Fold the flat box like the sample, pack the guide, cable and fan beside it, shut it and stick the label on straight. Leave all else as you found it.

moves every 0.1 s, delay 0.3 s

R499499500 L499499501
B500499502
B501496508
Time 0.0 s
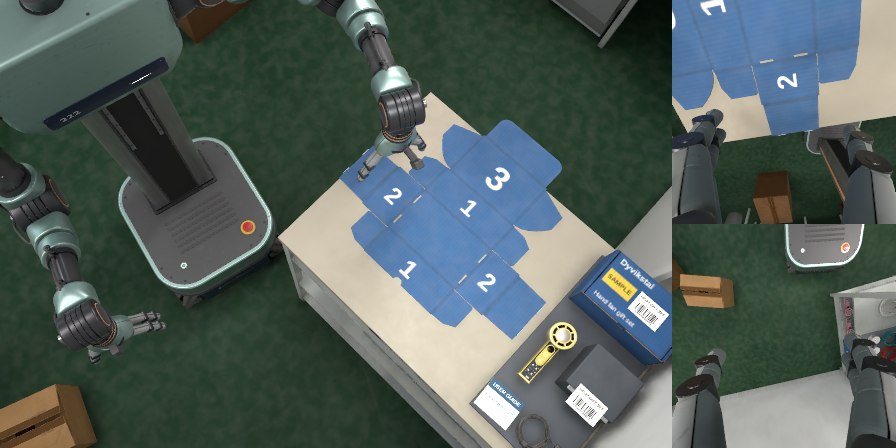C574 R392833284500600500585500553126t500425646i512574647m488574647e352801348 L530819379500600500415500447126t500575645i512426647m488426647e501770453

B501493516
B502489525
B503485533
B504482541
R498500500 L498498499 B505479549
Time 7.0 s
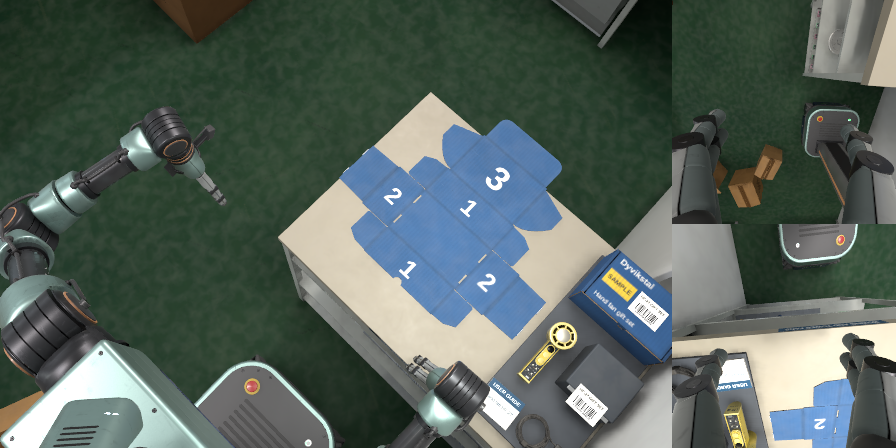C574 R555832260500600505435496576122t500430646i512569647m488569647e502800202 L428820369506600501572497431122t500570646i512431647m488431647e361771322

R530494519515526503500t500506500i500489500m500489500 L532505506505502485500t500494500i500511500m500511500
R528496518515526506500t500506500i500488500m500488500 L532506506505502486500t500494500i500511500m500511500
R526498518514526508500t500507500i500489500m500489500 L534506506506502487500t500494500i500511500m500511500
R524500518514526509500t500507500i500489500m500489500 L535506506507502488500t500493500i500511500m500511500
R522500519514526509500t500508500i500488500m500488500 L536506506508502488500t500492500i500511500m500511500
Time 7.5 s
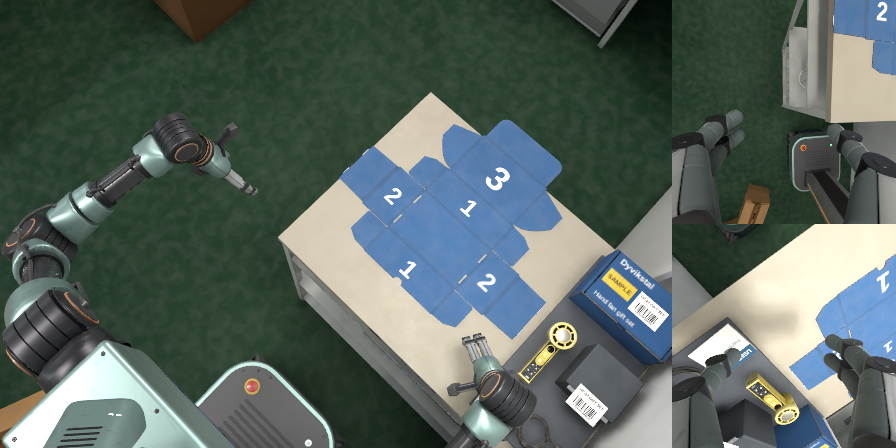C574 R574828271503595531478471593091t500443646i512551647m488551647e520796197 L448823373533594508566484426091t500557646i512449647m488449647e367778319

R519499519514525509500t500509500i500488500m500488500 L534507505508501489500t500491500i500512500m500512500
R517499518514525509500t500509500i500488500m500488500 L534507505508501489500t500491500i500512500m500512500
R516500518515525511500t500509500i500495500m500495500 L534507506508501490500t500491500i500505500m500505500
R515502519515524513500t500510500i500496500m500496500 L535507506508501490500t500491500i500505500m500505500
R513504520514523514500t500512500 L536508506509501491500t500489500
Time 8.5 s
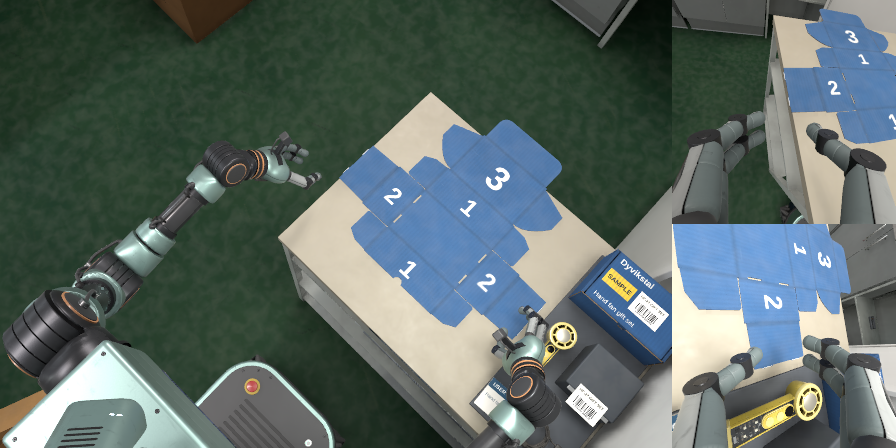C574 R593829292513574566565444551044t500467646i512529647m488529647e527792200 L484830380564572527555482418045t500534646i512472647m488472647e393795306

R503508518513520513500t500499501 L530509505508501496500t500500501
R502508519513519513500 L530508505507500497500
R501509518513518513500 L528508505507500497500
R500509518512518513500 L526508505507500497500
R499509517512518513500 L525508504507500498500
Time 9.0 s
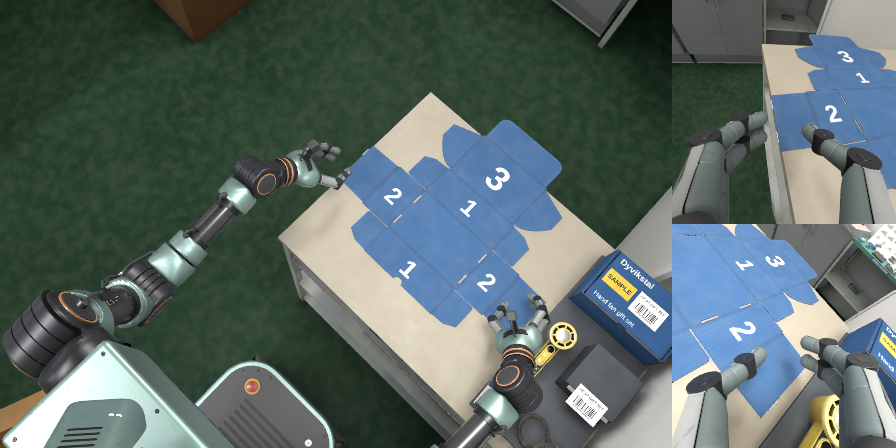C574 R597834303524562575590457506037t500472645i512526646m488526646e523793205 L502835383571560536552489415038t500528645i512474646m488474646e408797302

R498509518513518513500 L525507504507500498500
R496511518513518513500 L525507504508500497500
R496511516512517512500 L522507504507500497500
R497506509507510507500 L513504502
R498501503503504503500 L504500500502500500500
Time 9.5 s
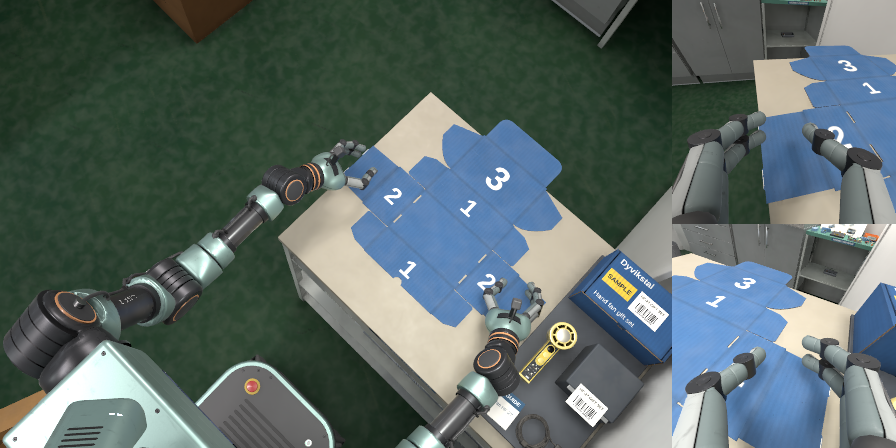C574 R598840314538550578592486464039t500471645i512528647m488528647e520793213 L518840387574551544552499414040t500529646i512472647m488472647e422794302

hold
hold
hold
hold
L499499499
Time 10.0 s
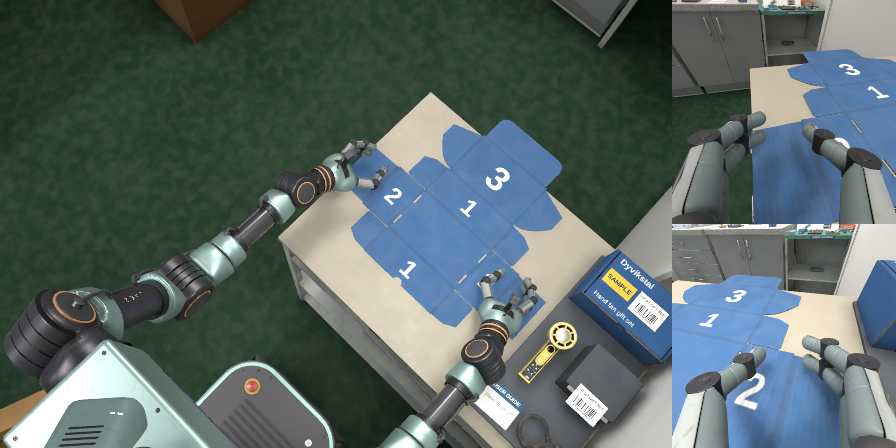C574 R597842317543547577588498452039t500471645i512528647m488528647e517792218 L523842388575547547552503414040t500529646i512472647m488472647e427792304

R499498499
L498498498
hold
R499498499
hold
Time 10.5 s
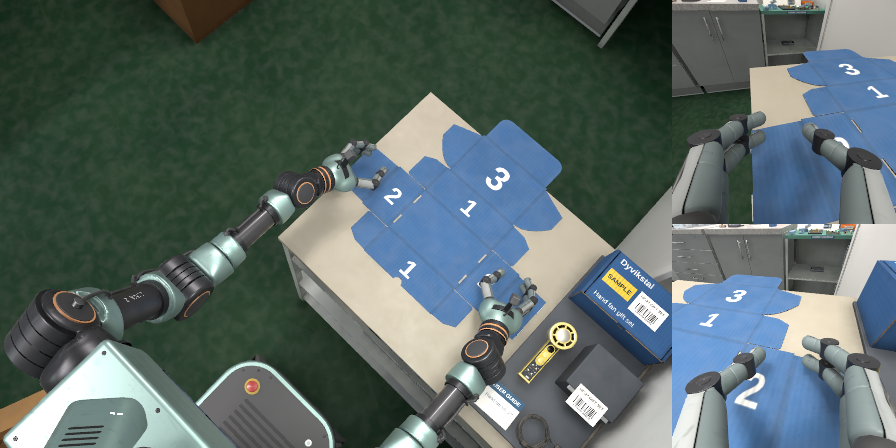C574 R597842317543547577588498452039t500471645i512528647m488528647e517792218 L523842388575547547552502414040t500529646i512472647m488472647e427792303

R500501495 L502501497
R502505489500501500500 L505505492
R503508485 L506508488500501500500
R503508486500501499500 L505509488
R502509488 L504509491500501500500
R501509492500501500500 L503509494
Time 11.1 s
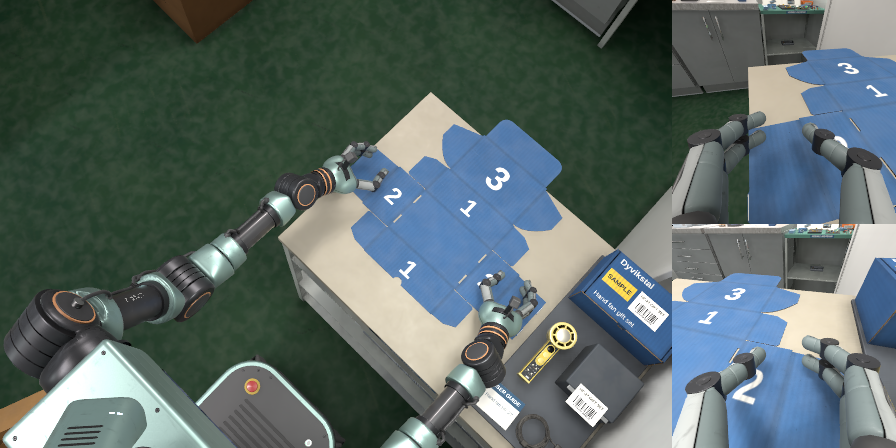C574 R597843315543547577588498452039t500471645i512528647m488528647e517793216 L524843386575547547552502414040t500529646i512472647m488472647e428792303

R500509496 L501508497500501500500
R500508498500501500500 L500508498
R499506499 L499506500
R498506499
hold
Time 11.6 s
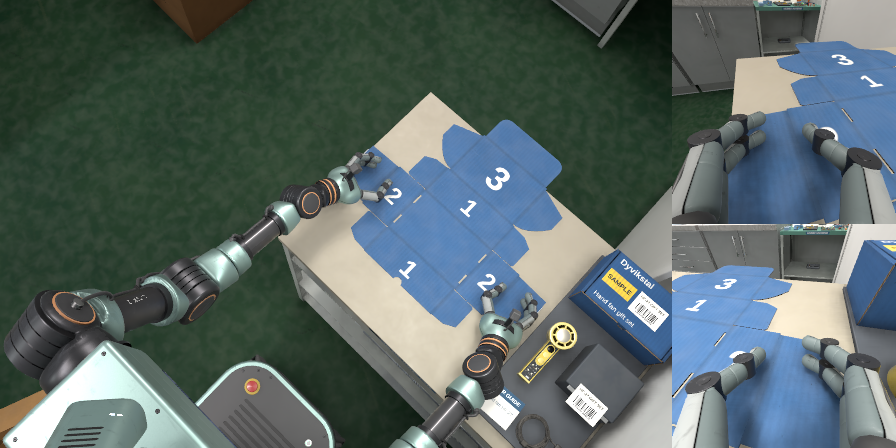C574 R599848310545547576587498451039t500471645i512528647m488527646e518793214 L526848382576547545550502414040t500529646i512472647m488472647e430791302

Rm500502501
Lm500498501
R495506496 L496505495
R490506492 L491505490m500497502
R485506485 L485505485
R480506480m500502500 L480506481
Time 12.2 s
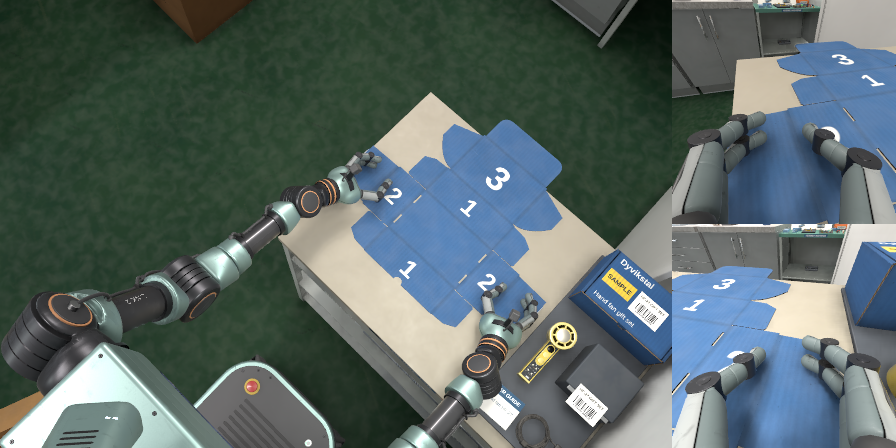C574 R599848310546546576587497450039t500471645i512528647m488527646e519792215 L526849383576546546550503414039t500529646i512472647m488474646e431791303

R477506477 L476506478
R474506475 L474506475m500498500
R473506474 L473506474
R472506473 L472506473
R470506471 L469506471
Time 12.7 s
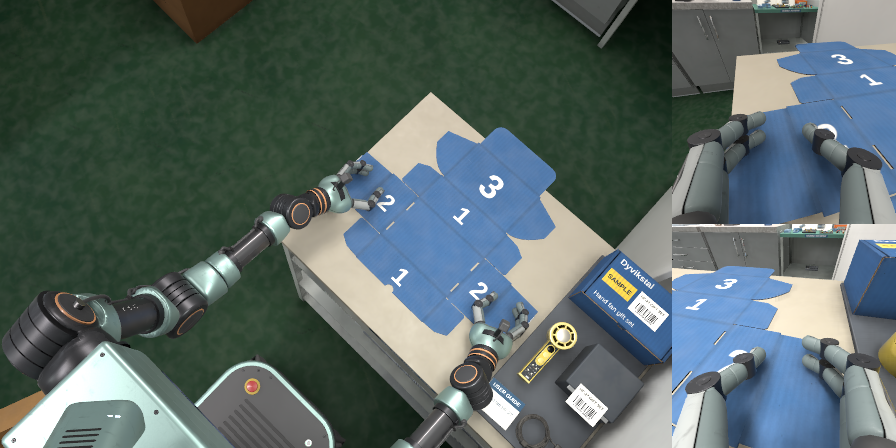C574 R594848305546545576587497450040t500471645i512528647m488528647e511797207 L521848377576546546550503413040t500529646i512472647m488472647e423796295

R469506470 L469506470
R469506469 L468506469m500500499
R469506470m500500501 L468506469
R469506471 L469506470
R469506471 L470505471m500500501
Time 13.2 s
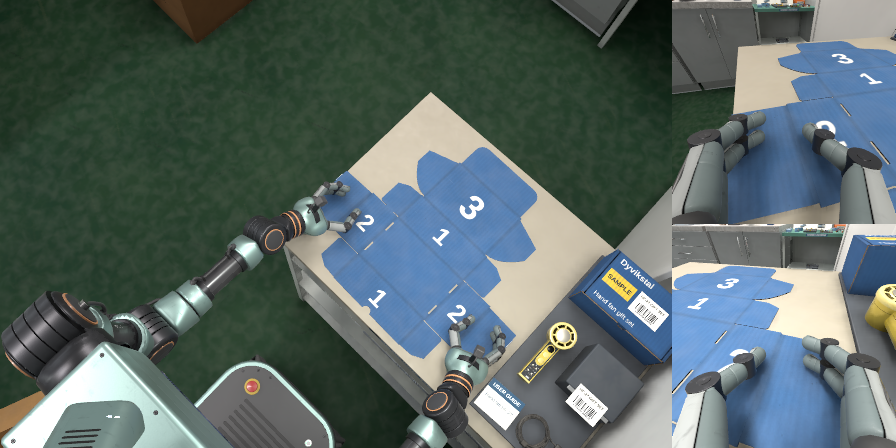C574 R579848291546545576587497450040t500471645i512528647m488529646e498802192 L506848363576546546550504413040t500529646i512472647m488471647e409802280

R470506471m500499500 L471505471m500500501
R472506473 L472505473
R475506475 L474506475
R477506477m500498500 L477506477m500501500
R479506480 L479506480
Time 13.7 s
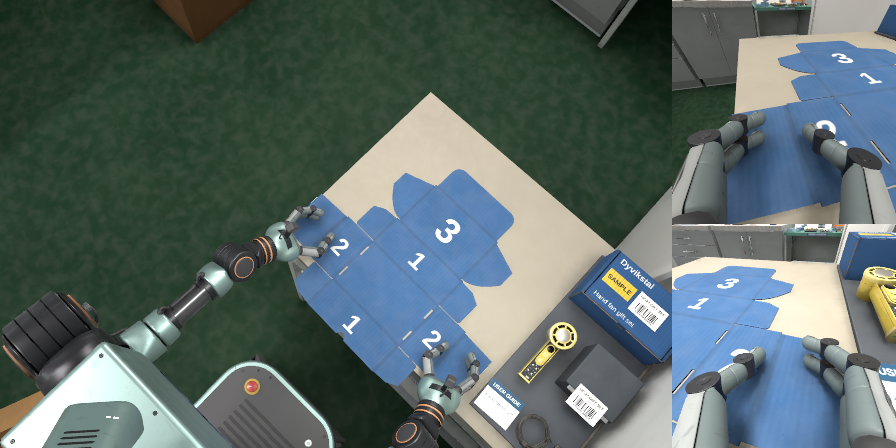C574 R565848278546545576587496450040t500471645i512528647m488529647e484801177 L493849350576546546550504413040t500529646i512472647m488471646e394801266

R482506483 L482506483
R487506488m500498499 L487506488
L493506493
R496506497 Lm500502500
hold
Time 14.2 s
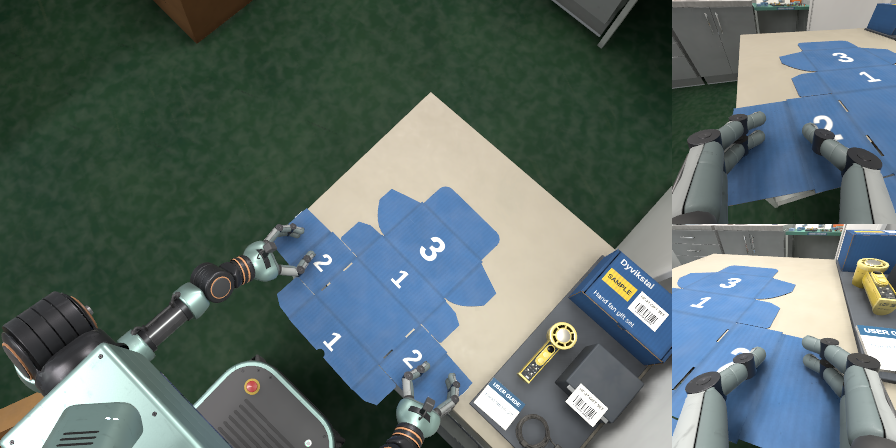C574 R554848267546545576587497450040t500471645i512528647m488529647e476797167 L481848339576546546550504414040t500529646i512472647m488471647e384798257

Rm500497500
R498506499499499502500 L497506495498499500500
R499506500499497502500 L493505492498497500500
R500505501499496503500 L491505490497496501500
R500505502500496503500 L490505489497496501500m500503500
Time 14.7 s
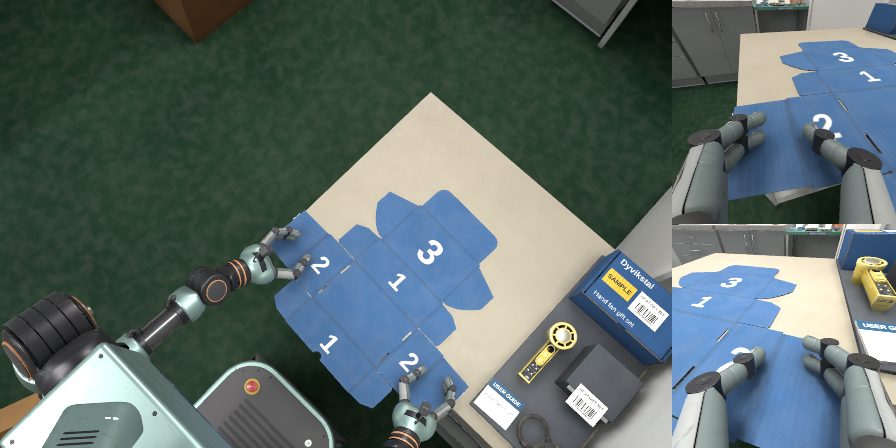C574 R552848265546545576587496450040t500471645i512528647m488529646e475796166 L479848338576546546550504414040t500529646i512472647m488471647e383798256

R500505502500497502500m500497500 L493506491498497501500
L496506495
Lm500504499
hold
Rm500498501
